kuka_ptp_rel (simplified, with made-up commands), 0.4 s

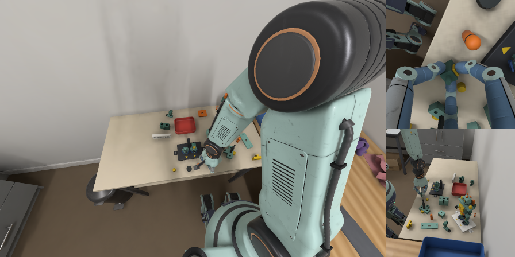R joints -21 21 144 -29 7 46, 241 107 30, 0 0 -100, 100 6 0, 19, tips 0 -18 146, 15 8 145, -15 9 146. Torso joints 251. Base. Camera 43 206 705, 53 -3 -85, -6 -100 0

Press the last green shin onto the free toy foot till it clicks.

PTP_REL {A1 -0.39, A2 -1.94, A3 -0.04, A4 5.91, A5 1.80, A6 -7.58}
GRIP(4.5)
SET_thumb({thumb_x 0.0, thumb_y -3.6, thumb_z 1.6})
SET_index({index_x 4.3, index_y 2.6, index_z 2.9})
SET_middle({middle_x -3.5, middle_y 1.8, middle_z 1.9})
